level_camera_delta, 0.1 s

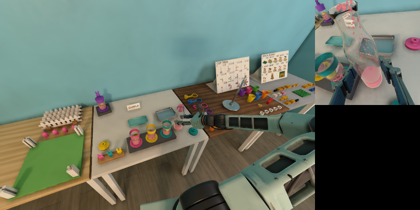R 154 635 567, -60 58 55, 68 1 74, 58. Base. Camera 740, 0 66 75, 100 0 0

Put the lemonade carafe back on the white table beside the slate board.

R500511499500500500487 B500500500
